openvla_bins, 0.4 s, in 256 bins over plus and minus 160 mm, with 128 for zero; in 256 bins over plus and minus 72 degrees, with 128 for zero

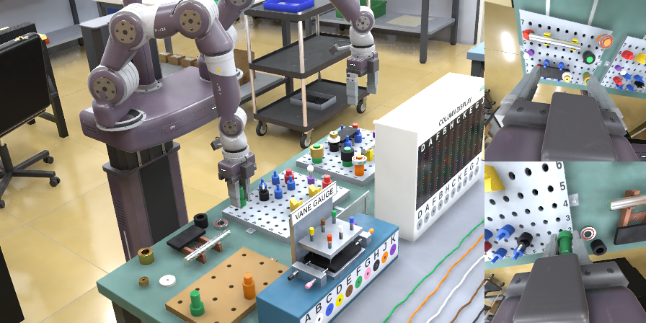R -5 99 1617, 9 89 45, -67 39 -63, 29. L 354 -196 1794, 9 89 46, -67 39 -63, 94. Base. Camera 892, -10 -89 -46

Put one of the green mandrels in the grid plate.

132 135 137 127 128 129 51 128 128 128 128 128 128 255 128 128 128
